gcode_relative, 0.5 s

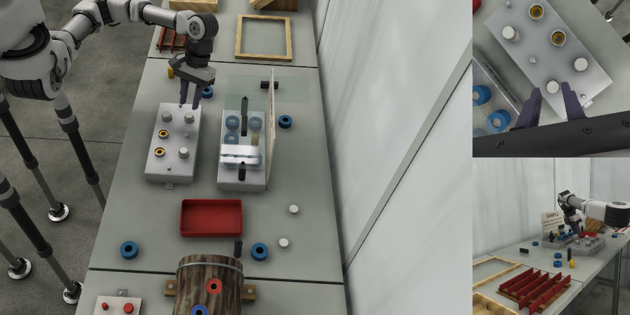R 535 222 110, -7 -35 -93, -98 17 1, 32. Base. Camera 926 -575 968, -18 60 -78, 94 33 4

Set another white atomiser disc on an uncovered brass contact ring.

G91 G1 X0.0 Y0.0 Z0.8
M100 (base) -10.6 -16.4 0.0
